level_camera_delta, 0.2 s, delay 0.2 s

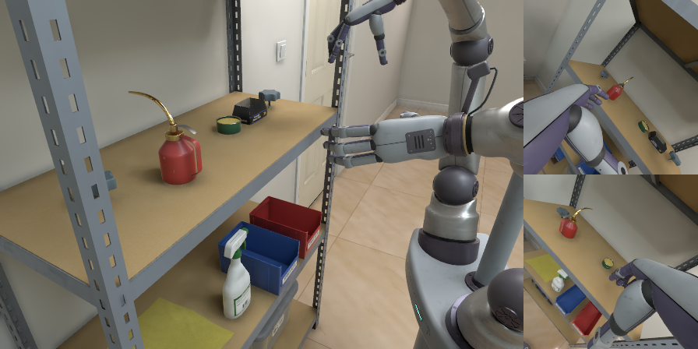R 240 180 951, 0 100 0, -97 0 26, 106, tips 16 -12 136, 28 115 137, 6 116 138, -18 116 134. L 189 241 629, -25 27 93, 94 -16 30, 106, tips 17 29 126, 30 -131 127, 5 -131 128, -19 -131 124. Camera 1504, 0 47 88, 100 0 0

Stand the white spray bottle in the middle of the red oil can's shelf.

R500500500 L453584522499507479500t500499500i500501502m500499500r500500500
